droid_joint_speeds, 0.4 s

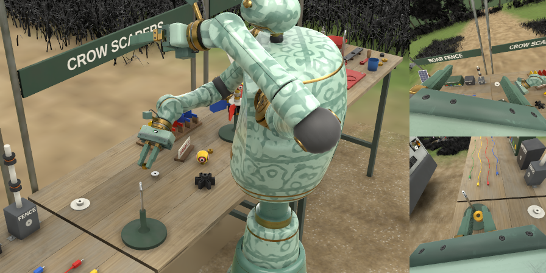R joints 29 33 -51 112 -143 55 -27, 423 -16 221, 35 73 -59, 90 -43 0, 20. L joints 35 110 20 130 -81 55 -14, 348 257 736, 84 -45 -32, -55 -73 -42, 110. Torso joints 469. Base. Camera 197 1505 1221, 2 -86 -51, -100 -2 0

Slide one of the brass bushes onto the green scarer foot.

[0.14, -0.24, -0.15, -0.03, -0.16, 0.16, 0.04, 1.00, 0.00, 0.01, 0.01, 0.00, 0.00, 0.00, 0.01, 0.00, 0.000, 0.000, 0.000, 0.000]
